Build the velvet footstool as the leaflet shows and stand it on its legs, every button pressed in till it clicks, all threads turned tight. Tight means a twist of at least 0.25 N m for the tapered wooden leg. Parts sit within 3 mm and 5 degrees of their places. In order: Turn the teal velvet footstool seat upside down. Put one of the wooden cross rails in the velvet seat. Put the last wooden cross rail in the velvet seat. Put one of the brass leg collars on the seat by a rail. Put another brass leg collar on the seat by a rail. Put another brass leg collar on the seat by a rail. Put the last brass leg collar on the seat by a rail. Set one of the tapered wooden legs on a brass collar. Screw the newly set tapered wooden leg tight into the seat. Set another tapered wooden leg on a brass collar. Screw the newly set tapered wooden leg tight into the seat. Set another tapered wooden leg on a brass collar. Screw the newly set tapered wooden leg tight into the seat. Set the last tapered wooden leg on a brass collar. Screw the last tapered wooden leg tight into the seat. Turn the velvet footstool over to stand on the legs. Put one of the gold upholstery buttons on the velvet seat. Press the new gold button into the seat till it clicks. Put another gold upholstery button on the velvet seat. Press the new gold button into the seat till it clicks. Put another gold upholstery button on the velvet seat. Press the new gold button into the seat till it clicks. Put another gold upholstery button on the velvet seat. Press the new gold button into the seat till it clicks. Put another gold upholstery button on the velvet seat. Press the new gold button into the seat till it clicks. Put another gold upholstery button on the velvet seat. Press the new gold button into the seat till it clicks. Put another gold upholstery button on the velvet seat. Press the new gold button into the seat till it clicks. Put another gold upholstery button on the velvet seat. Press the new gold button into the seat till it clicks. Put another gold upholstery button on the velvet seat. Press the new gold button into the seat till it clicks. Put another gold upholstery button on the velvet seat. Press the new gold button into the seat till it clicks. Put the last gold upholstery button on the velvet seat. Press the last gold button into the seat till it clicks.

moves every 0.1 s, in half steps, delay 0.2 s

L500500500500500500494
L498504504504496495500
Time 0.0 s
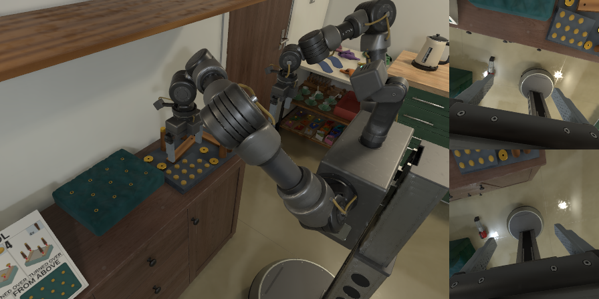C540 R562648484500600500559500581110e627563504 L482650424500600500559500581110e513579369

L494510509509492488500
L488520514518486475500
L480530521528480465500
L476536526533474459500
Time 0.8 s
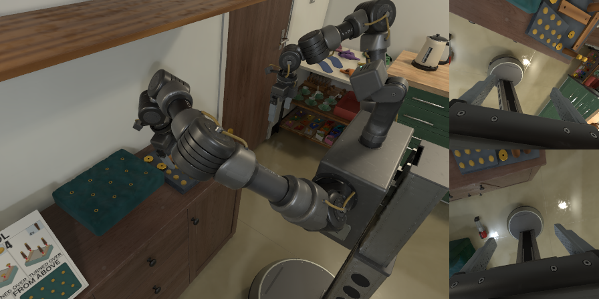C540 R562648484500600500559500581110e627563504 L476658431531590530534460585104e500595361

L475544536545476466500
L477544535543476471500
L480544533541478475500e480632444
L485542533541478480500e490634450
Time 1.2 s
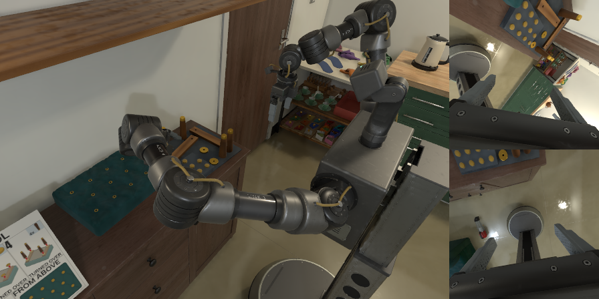C540 R562648484500600500559500581110e627563504 L471667438544567560506431572104e490618350

L484544531540478485500e502628457
L487548529540478490500e509622457
L489548528539478495500e516616465
L492552526538476501500e521612469
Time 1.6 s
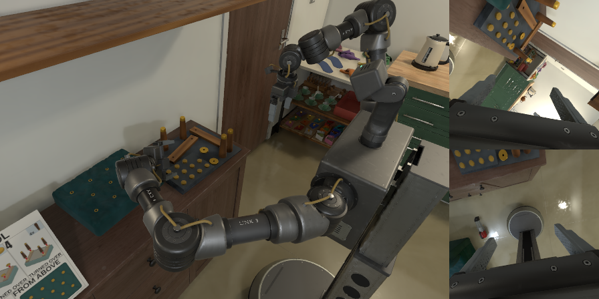C540 R562648484500600500559500581110e627562505 L468677445540541582486414550104e487644340

L496556524537474503500e527594467
L502564522534470510500e531584467
L507570519534466517500e533578470
L513572511529460525500
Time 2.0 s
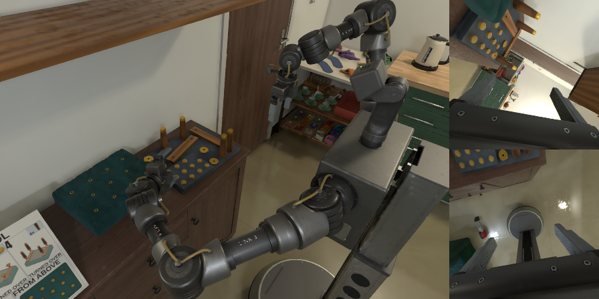C540 R562648484500600500559500581110e627563504 L466688449525518595480405523104e491665333

L520576502520454530500
L524572490511448530500
L530566480504446530500
L531558470496444528500
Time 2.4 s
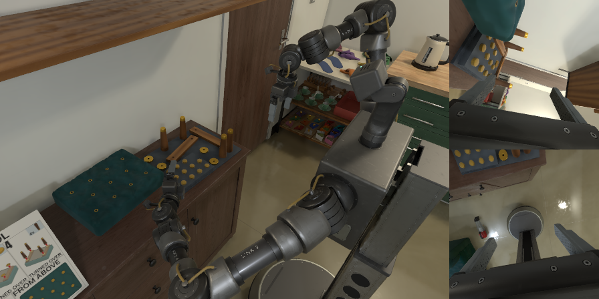C540 R562648484500600500559500581110e627563504 L468703451495503600494400503104e498680327

L530550461491442524500
L527540456488442519500
L528534453487446513500
L523528453486450508500e548578518
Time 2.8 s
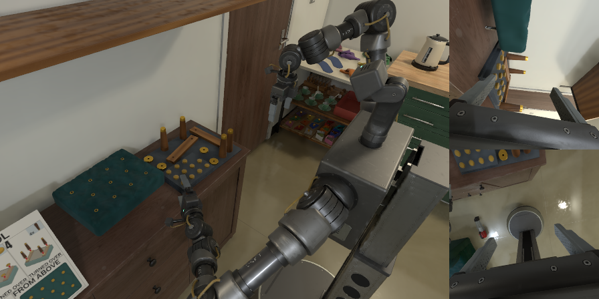C540 R562648484500600500559500581110e627563504 L474714444456502590511401508104e507691322

L521522454488454507500e552582527
L518514464490462503500
L512510474492472502500
L505504485497482502500
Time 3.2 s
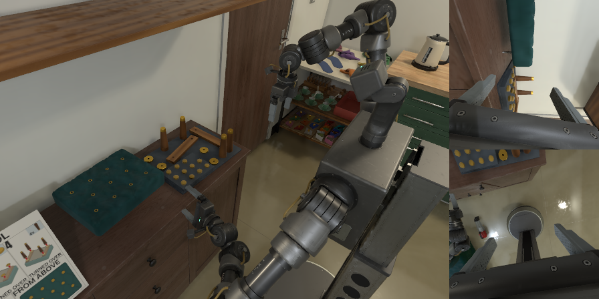C540 R562648484500600500559500581110e627563504 L479720434429506570512403521104e517706324

hold
L500498500
hold
hold
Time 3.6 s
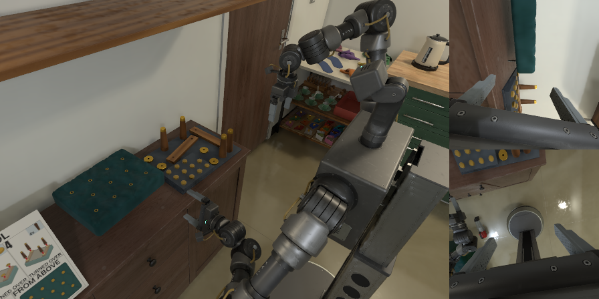C540 R562648484500600500559500581110e627563504 L480721431422508561510404525104e523715328

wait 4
L500498500
R500492500e500492500 L500492500e498492501
R500482500e500482500 L500482500e498480501
R500470500e500468500 L501470502e500468500
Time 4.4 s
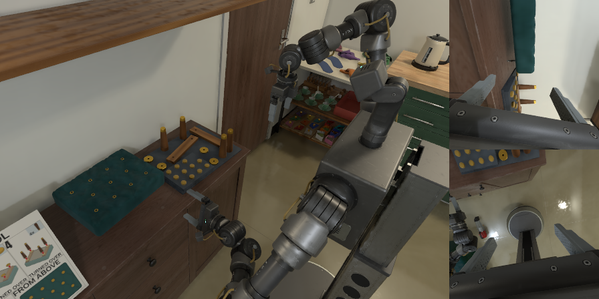C540 R562648484500600500559500581110e627563504 L480721431422507562510404525104e523715328

R502460499e500460500 L501460502e500460500
R502450499e502454499 L500450500e500456500
R500444500e505452497 L500442500e499452498
R501446502e503452498 L502446499e499452498
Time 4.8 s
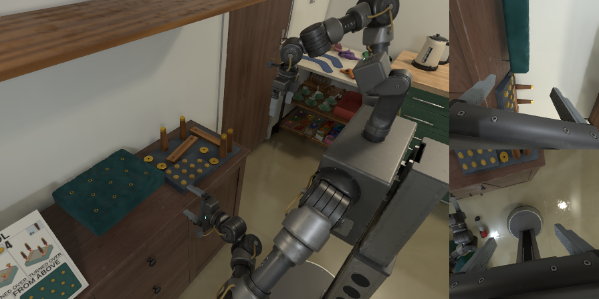C540 R562641484500600500559500581110e627557504 L480714432422507562511404525104e523710329

R501452502e502454499 L500452500e500454500
R500456500e500456500 L500456500e500456500
R500456500e500456500 L500456500e500456500
R500454500e500456500 L500456500e500456500
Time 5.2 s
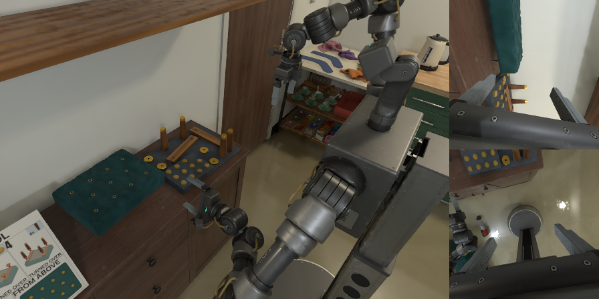C540 R562631484500600500559500581110e628547504 L480703431422507562511404525104e523700328

R500456500e498456501 L500458500e500456500
R500456500e498456501 L500456500e500456500
R500458500e500456500 L501456502e500456500
R500458500e500456500 L500456500e500456500
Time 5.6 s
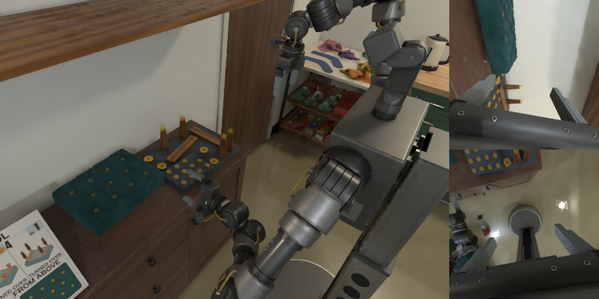C540 R562621484500600500559500581110e628538504 L480694431422507562510404525104e523691328

R500458500e500456500 L500456500e500456500
R502456499e500456500 L502456499e500456500
R502456499e500456500 L502458499e500456500
R500456500e501456502 L500458500e500456500
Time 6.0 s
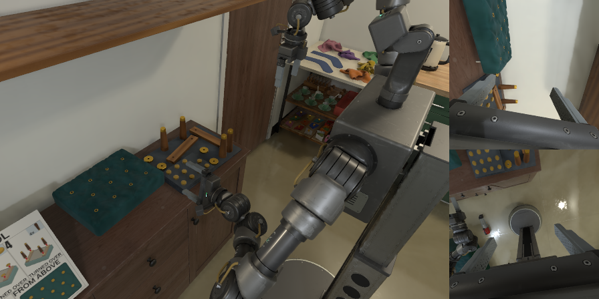C540 R562613484500600500559500581110e628529504 L480685431422507562510404525104e523682328

R501458502e498456501 L500456500e500456500
R501462502e498458504 L500460500e502456499
R500470500e496460505 L500468500e502458499
R500482500e495474503 L500482500e502474499
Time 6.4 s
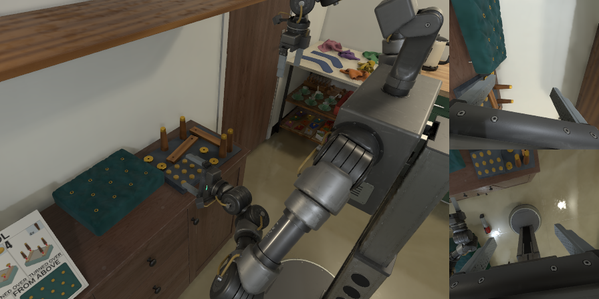C540 R562604484500600500559500581110e628520504 L480676431422507562511404525104e523673328

hold
hold
R500498500
hold
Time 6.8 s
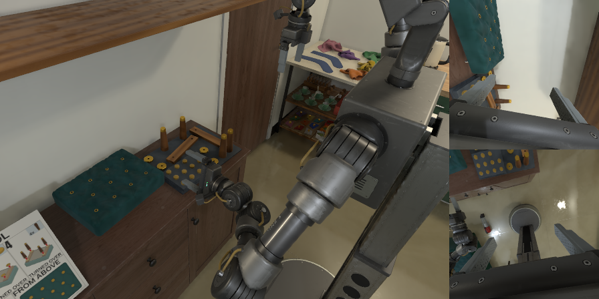C540 R562601484500600500559500581110e627515505 L480673431422507562510404525104e523667328

hold
hold
B507500492
B521500475
L497502507 B537499457
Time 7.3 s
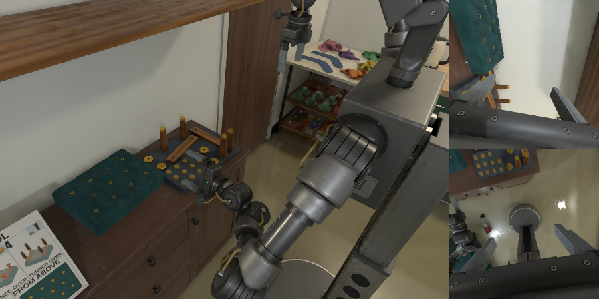C540 R562601484500600500559500581110e627515504 L480673431422507562511404525104e523667328

B546498446
R489506520 B547498445
B539498455
B525499472
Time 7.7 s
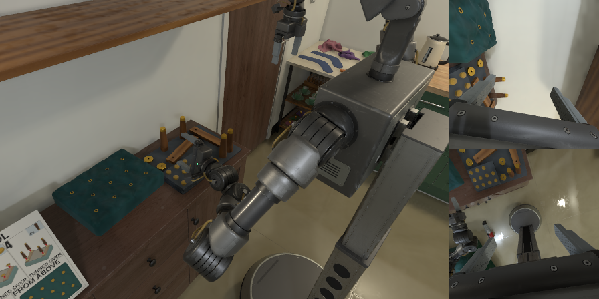C540 R559601501500600500569500573110e626515512 L472673460430507571514404523104e505667349

R515492481 B509500488
R512492475 L511490479 B500500490
B497500477
L501498499 B499500461
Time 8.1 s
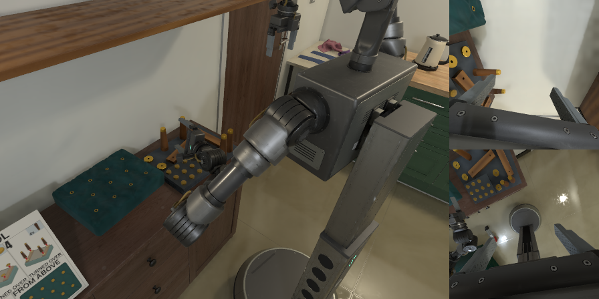C540 R559601514500600499574500567110e627515520 L468674479436508576515404523104e490668368

R497504517 B500500448
B501500438
R503502508 L502500507 B500500430
B499500425
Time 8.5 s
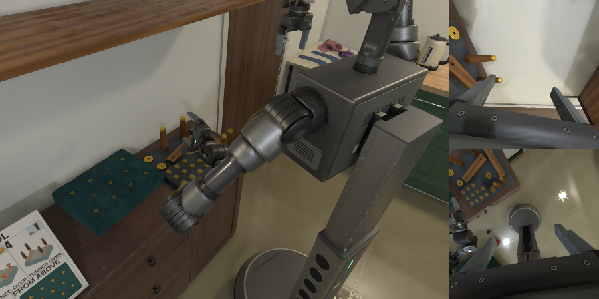C540 R570601518500600500582500558110e636515517 L475673494445507583518404520104e485668380

R507496487 B499500423
B499500424
B500500427
B500500433
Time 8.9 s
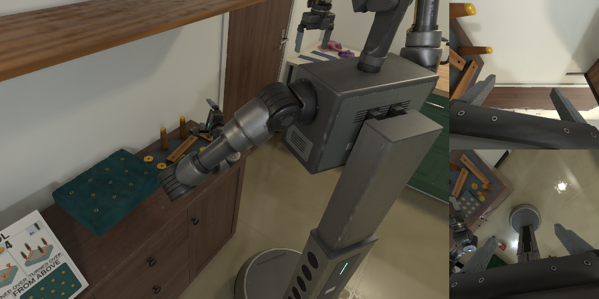C540 R591600523500600500592500539110e654515510 L494673521465507593522404516104e477668408

B500500442
B500500453
B500500465
R497498497 L497498495 B500500478
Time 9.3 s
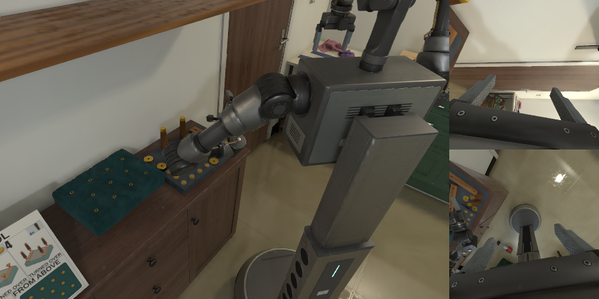C540 R609601527500600500598500521110e669515499 L513673543483508598524404512104e476668435

hold
hold
L498500500
hold
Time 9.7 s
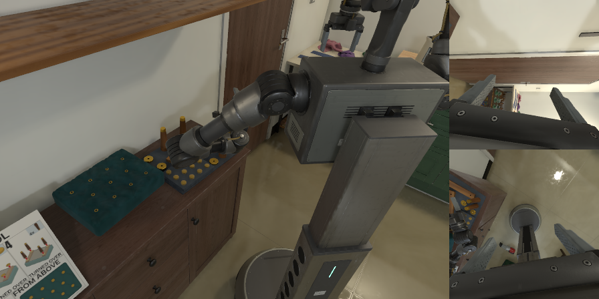C540 R614601526500600500599500515110e674515495 L519673547488507599525404510104e476668444

hold
R500500498
R500500500
hold
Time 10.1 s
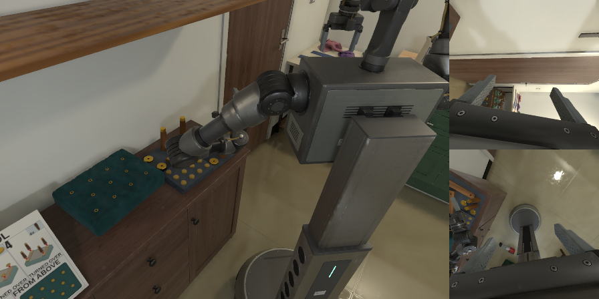C540 R614601526500600500599500515110e674515495 L519673547488507599525404510104e476667444

hold
L500500500
hold
E510502
E533507
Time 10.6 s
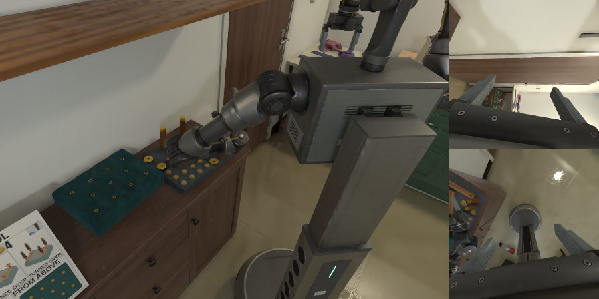C540 R613601526500600500599500515110e674515495 L518673547488507599525404510104e476667444

E565513
E598520
E626525
E643529
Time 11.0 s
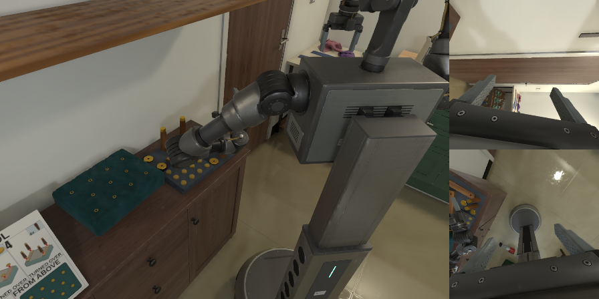C540 R614601526500600500599500515110e674515495 L519673547488507599525404510104e476667444

E649530
E643529
E626525
E598519
